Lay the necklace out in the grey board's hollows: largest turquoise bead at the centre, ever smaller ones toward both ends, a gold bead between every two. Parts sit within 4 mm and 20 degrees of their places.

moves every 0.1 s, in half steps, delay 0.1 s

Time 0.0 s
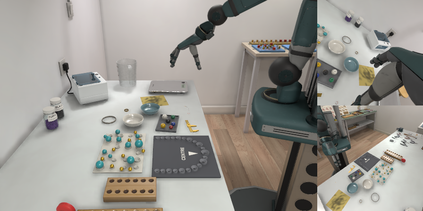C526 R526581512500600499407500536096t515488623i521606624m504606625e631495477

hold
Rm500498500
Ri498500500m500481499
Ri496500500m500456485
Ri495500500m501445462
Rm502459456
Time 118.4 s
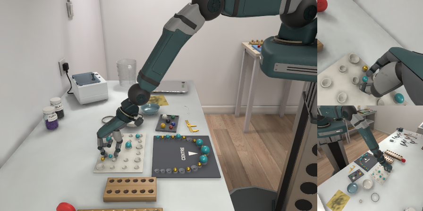C526 R454636433502599490401501488010t515530624i515565626m507543574e535516460

R507500500
R506500501
R504500499
R501500497
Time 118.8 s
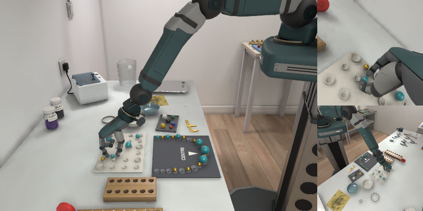C526 R456636433502599490401501488010t515530624i515565626m507543574e535515460

R497498495
hold
hold
R500500500
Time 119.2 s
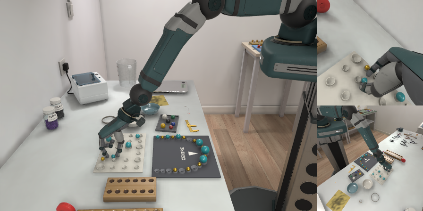C526 R456636432502599490401501487010t515530624i515565626m507543574e536515459

hold
hold
R502500499500498500500
R502500496
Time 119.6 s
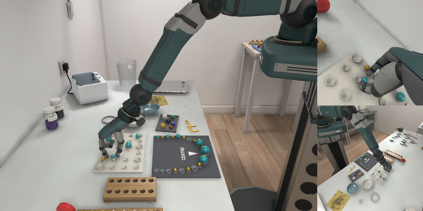C526 R456636432502599490401501487010t515530624i515565626m507543574e536515459

hold
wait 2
Rt500505500i501494500
hold
Ri501494500
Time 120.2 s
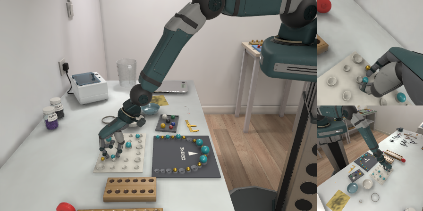C526 R456636432502599490401501487008t515530624i515564626m507543574e536515459

Rt500504500i500494500
Rt500503499i500496499
Rt500504499i500495498m500500497
R502494499t500508498i501492497
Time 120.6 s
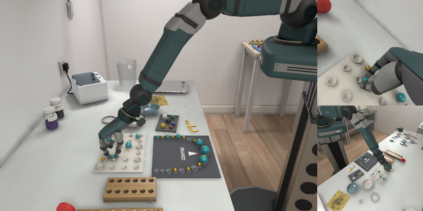C526 R456636431502599490401501487003t515534625i516559626m507543574e536515459

R502486499i501493498m500500497
R511474495501496502500t501507498m500500497
R526466488504490502500
R543466479508482505500m500500497
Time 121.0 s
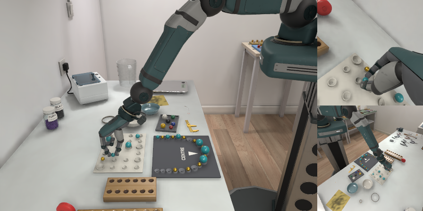C526 R457633431502599490401500486002t515534625i516559626m507543570e536512459

R559476469512474507500
R566486466514470507500
R566492466514470507500
R564496466514470507500
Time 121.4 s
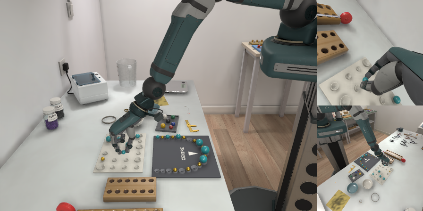C526 R468628426498600498405497468002t515534624i516558626m507544568e540501455

R562500467514468507500
R562502467515468509500
R565504467514468510500
R565510467513470508500
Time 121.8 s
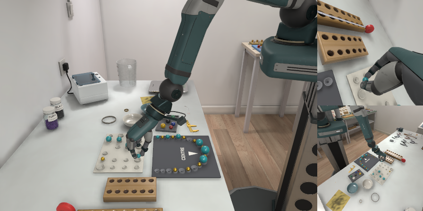C526 R482627419490599508416496446002t515534624i516558626m507544567e544496449

R560518468510474508500
R548526475506480506500
R531530485504488502500
R512526492
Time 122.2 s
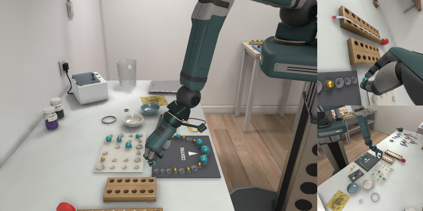C526 R494631414482598513428496431002t515534624i516558626m507544567e546497443

R505518497
R501510497500500500500
hold
hold
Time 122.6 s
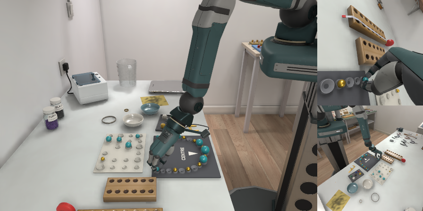C526 R495635413481597513430496429002t515534624i516558626m507544567e546500442

hold
Rt500503499i500497499
Rt501500500i500499500
Rt500498500i500502500
Rt500496500i499504500
Rt500495500i500506500m500500502
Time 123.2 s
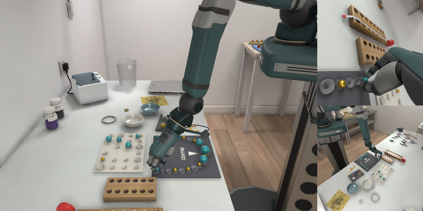C526 R495635412481597513430496429004t515532625i516559626m507544567e546500442

Rt500497500i500505500
Rt500499500i500502500m500501504
Rt500501500
R501494502m500500502
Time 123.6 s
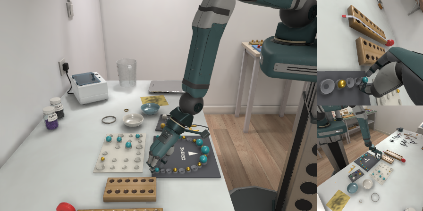C526 R495635412481597513430496429011t515529625i516565626m507544570e546500442

R501486502m499500502
R491476504
R472464509501502502500m500500502
R449466517503504501500
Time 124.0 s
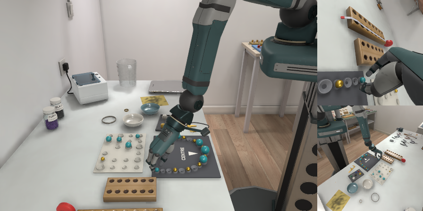C526 R495633413481597513430496429010t515529625i515564626m506544573e546498442

R425478525506504501500
R409490529507504503500
R404496532507504503500
R404500532508502505500
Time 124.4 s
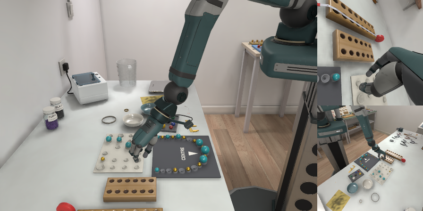C526 R480627417481597517427498431010t515529625i515564626m507544574e544497448

R404502532508502505500
R414504530505502504500
R428506525504502502500
R445504519504502502500
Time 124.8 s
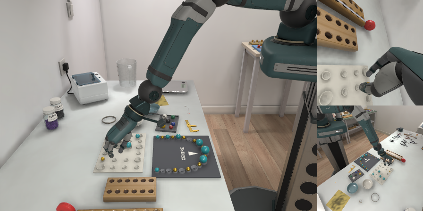C526 R459628424479595523426500432010t515529625i515564626m507544574e539506453

R465504513
R481502508
hold
hold
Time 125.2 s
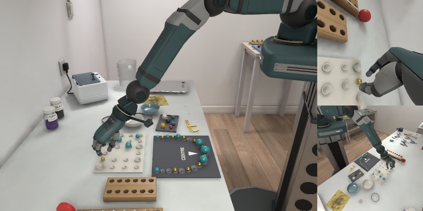C526 R451629427479595524426500433010t515529625i515564626m507544574e537512455

hold
R492508503
R487516506500502500500
R489528505
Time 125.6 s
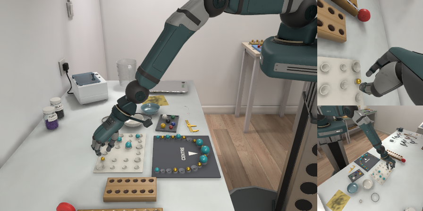C526 R450629427478594525426500433010t515529625i515564626m507544574e537514455

R494532502
R498528501
R498516501
R500506500
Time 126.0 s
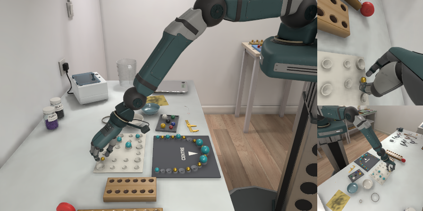C526 R448636428479595525425500434010t515529625i515564626m507544574e536520456

hold
hold
Rt500506500i501493500
hold
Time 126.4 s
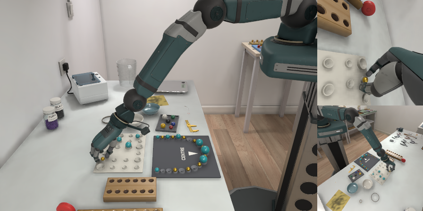C526 R448636428479595525425500434010t515530625i515564626m507544574e536521456

Rt500506500i501493500
Rt500501500i500494500
Rt500505498i500494498
Rt501506498i501493497m500500497
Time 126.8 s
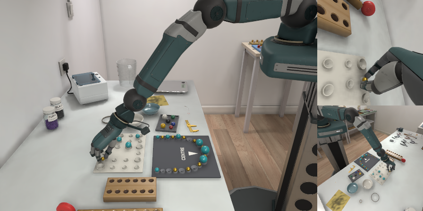C526 R448636428478595525425500434003t515533625i516558627m507544574e536521456

R501496502i501495497
R501484502m500500497
R514472496501498502500m500500497
R537464488501494502500m500500497
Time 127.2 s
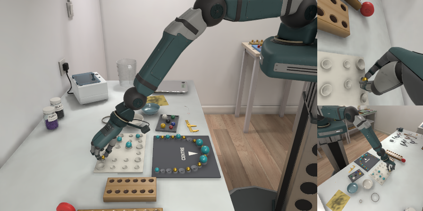C526 R449634428478594525425500434002t515534625i516558625m507544571e536520456

R563466480503490501500
R586476475506484501500
R600486470507480503500
R606494469508478502500
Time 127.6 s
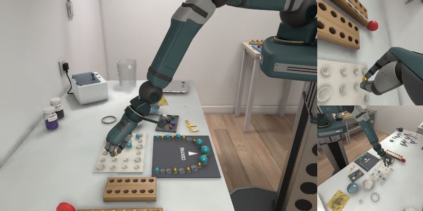C526 R464628423474593525432501427002t515534625i516558625m507544568e539506452

R608498468507478500500
R608502468506478501500
R602510469507478503500
R595518469506478501500
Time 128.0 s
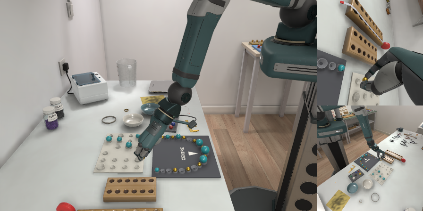C526 R487628417468591525445504416002t515534625i516558625m507544568e545496446

R573524476503484501500t500506498m500500498
R543530486502492499500
R522530493502496499500
R507520496500498500500
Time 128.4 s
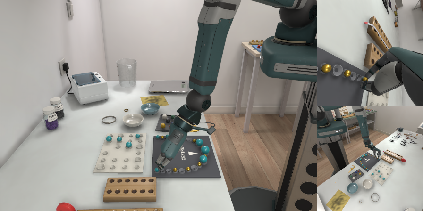C526 R500633413465591524454505411002t515534624i516558625m507544567e548497440

R502512499
hold
R500500500
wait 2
Rt500503499i500497499
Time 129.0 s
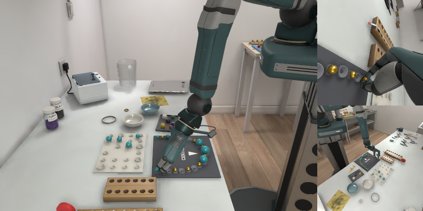C526 R500635412465591524454505411003t515533624i516558625m507544566e548499439

Rt500499500i500499500
Rt500498500i500502500
Rt500496500i499504500
Rt500491500i499511500m500500502
Rt500493500
Ri500506500
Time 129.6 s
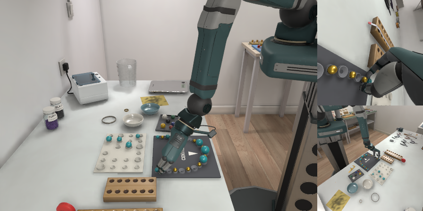C526 R500635412465591524454505411013t515527624i515565626m507544567e548499439

Rt500499500m500500502
hold
Rm499500502
R500496500m499500502
R500486500m500500502
R495474508500502500500m500500502
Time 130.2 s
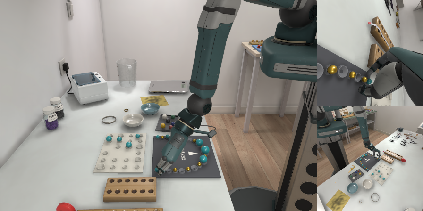C526 R500635412465591524454505411017t515525624i515569626m506544570e548499439

R485464517499506498500m500500502
R468464535498514497500m500500502
R450474554497522495500m500500502
R437484568496526493500
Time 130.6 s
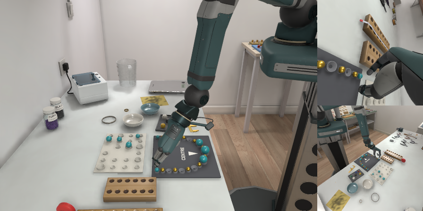C526 R496628418468591525448505415017t515525624i515569626m506544573e547492445

R431490574495530492500
R431494577495530492500
R432498575496528493500
R440500568497524495500
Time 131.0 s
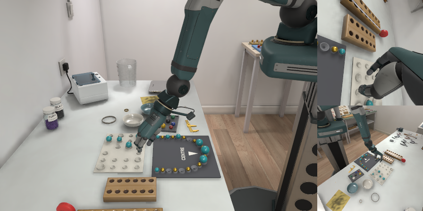C526 R483626431478594527433506426017t515525624i515569626m506544574e543493453

R449502557498520497500
R462502544498514497500
R476504530499508498500
R487502516500504500500
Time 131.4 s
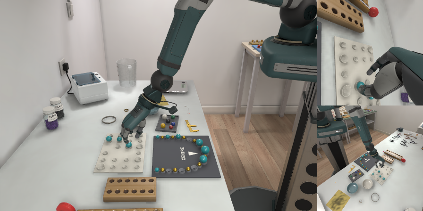C526 R472626443486595527422507437017t515525624i515569626m506544574e540496461

R494500506
hold
hold
R498504504
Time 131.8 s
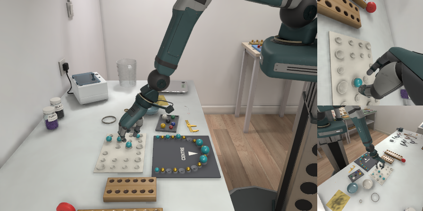C526 R470627445487595528421507439017t515525624i515569626m506544574e539497462

R494508509500502500500
R492520510
R494532509500502500500
R496532505
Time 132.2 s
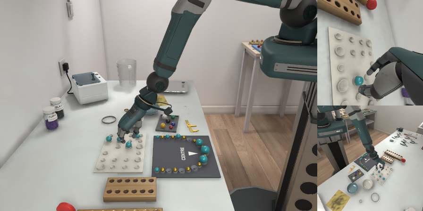C526 R469630447487595528421507439017t515525624i515569626m506544574e538499462

R498524501
R500514500
R501510502
hold
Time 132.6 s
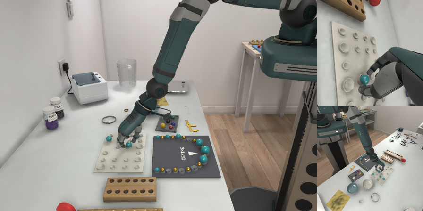C526 R469635447487595528420507440017t515525624i515569626m506544574e537504463

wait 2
Rt500505500i500494500
hold
Rt500505500i500494500
Rt500505500i500498500
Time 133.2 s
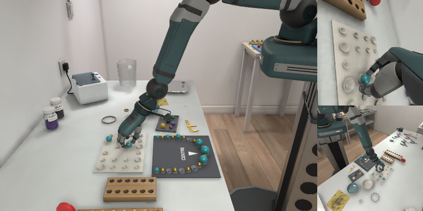C526 R469635447487595528420507440012t515528624i515565626m506544574e537504463

Rt500502499i500496499
Rt501505498i501492497m500500498
R500498500t501505498m500500497
R500490500t501507498i501493498m500500497
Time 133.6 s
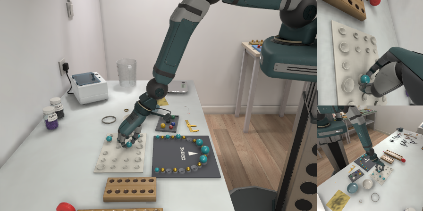C526 R469635447487595528420507440010t515529624i515563625m506544574e537504463

R504482499i501494499m500500497
R521472503m500500497
R543466508m500500497
R567470511
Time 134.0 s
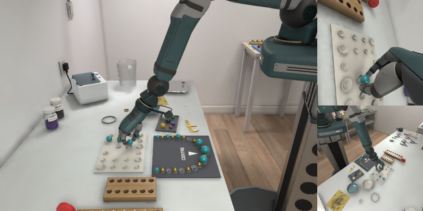C526 R472630448487595528421507440009t515529624i516562625m506544569e539497463

R586480515500498500500m500500497
R595490517
R599494516
R600498518500498500500
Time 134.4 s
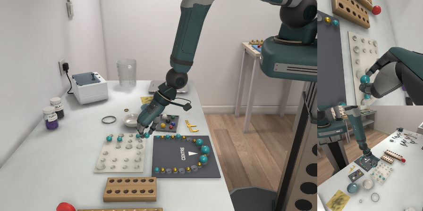C526 R488627450486595528421506439009t515529624i516562626m507544566e542490463

R600500518
R600504518501498497500
R596508516501498497500
R588516514500498500500
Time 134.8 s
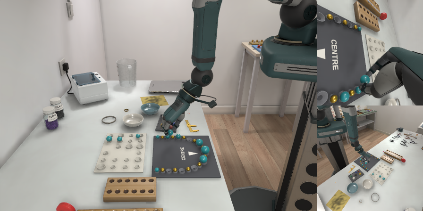C526 R510627454486595527422506438009t515529624i516563626m507544566e544486462

R573522512500498500500
R546528508
R522530505
R508522502
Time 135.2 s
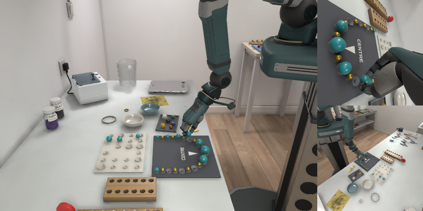C526 R526631457485595527423506437009t515529624i516563626m507544566e542491460

R503514501
R500506500
hold
hold
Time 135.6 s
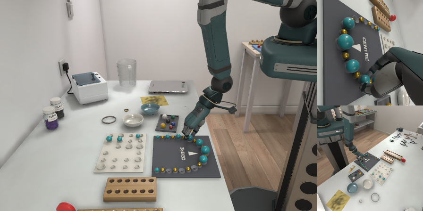C526 R527634457485595527423506437009t515529624i516563626m507544566e540494460

Rt500503499i500497499
Rt499500500i500499500
Rt500498500i500502500
Rt500496500i500504500
Ri500504500
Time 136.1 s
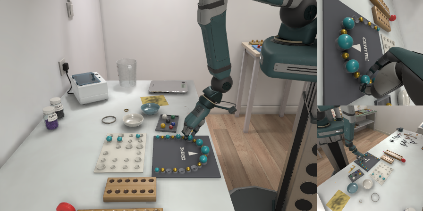C526 R527634457486595527423506437011t515528624i515564626m507544566e540494460

Ri500504500m500500501
Rt501500500m500500502
Rm500498504
R500494500m500498504
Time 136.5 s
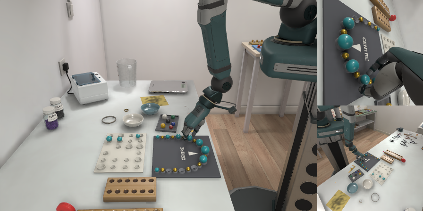C526 R527634457486595527423506437016t515525624i515569626m507544567e540494460

R500484500m500499504
R486476500
R462470501500502500500m500500502
R433470501500504500500t500499501m500501502
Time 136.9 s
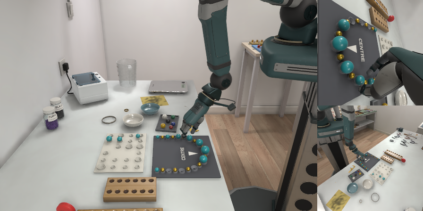C526 R524631457486595527423506437015t515525624i515569626m507542572e542491461

R412478500500506500500
R398486502500506500500
R391492502500506500500m500501501
R391494502500506500500
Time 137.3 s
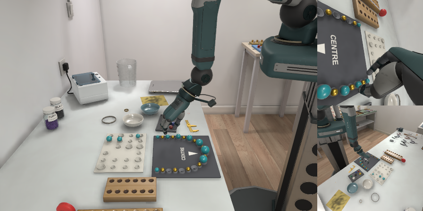C526 R505626457487595528420507440017t515524625i515569626m507543573e543486464

R393496501500506500500
R393498501
R393500501500504500500
R393500501498504501500
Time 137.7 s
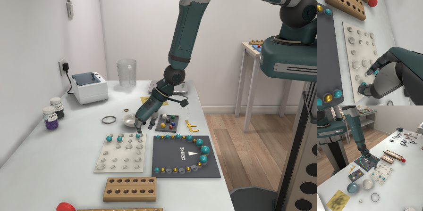C526 R481626457489595529418507444017t515524625i515569626m507544574e541490467

R396500501499504503500
R405500500
R416502500501502502500
R438502500
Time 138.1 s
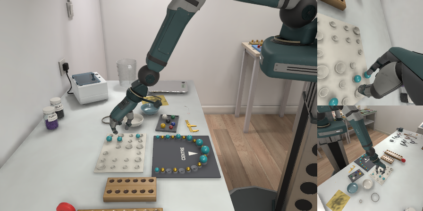C526 R459626457489595529416507446017t515524625i515569626m507544574e537499469

R460502500
R478502500
R493500500498502501500
hold
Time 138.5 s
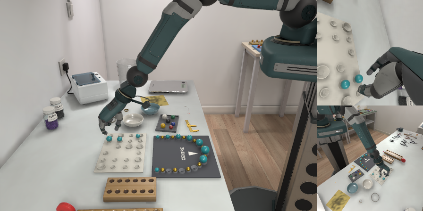C526 R451627457489595529416507446017t515524625i515569626m507544574e535506469

hold
hold
R496504501
R491510501
R488522500
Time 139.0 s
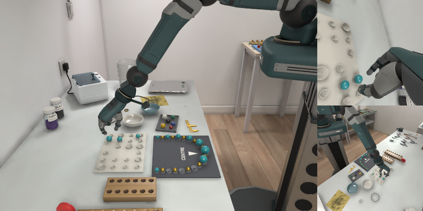C526 R451627457489595529416506447017t515524625i515569626m507544574e535506469

R490530499
R496530501
R498524501
R500516500
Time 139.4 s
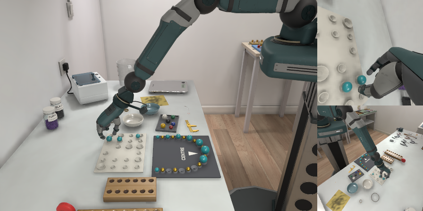C526 R449633457489595529416507447017t515524625i515569626m507544574e534513469

R502510499
hold
R500500500
hold
